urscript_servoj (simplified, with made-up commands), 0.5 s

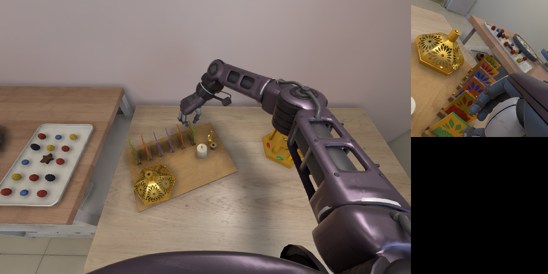R joints 76 11 -93 51 126 -69 -85, 525 52 126, -4 8 -100, -39 92 9, 15, tips 13 25 104, 20 53 105, 6 53 105, -8 34 56, -18 32 50. Torso joints 668. Base. Head 0 56. Camera 123 -2 627, 56 0 -83, 0 -100 0
servoj([1.3331, 0.1850, -1.6178, 0.8836, 2.1973, -1.1992, -1.4816])
rq_move(206)
set_thumb([0.013, 0.025, 0.104])
set_index([0.020, 0.053, 0.105])
set_middle([0.006, 0.053, 0.105])
set_ring([-0.008, 0.034, 0.056])
set_little([-0.018, 0.032, 0.050])
set_torso([0.668])
set_base([0.000, 0.000, 0.0000])
set_head([-0.0005, 0.9763])

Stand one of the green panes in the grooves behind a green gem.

servoj([1.2872, 0.1539, -1.6144, 0.8182, 2.1751, -1.1969, -1.5273])
rq_move(231)
set_thumb([0.013, 0.029, 0.104])
set_index([0.020, 0.049, 0.105])
set_middle([0.006, 0.049, 0.105])
set_little([-0.018, 0.033, 0.049])
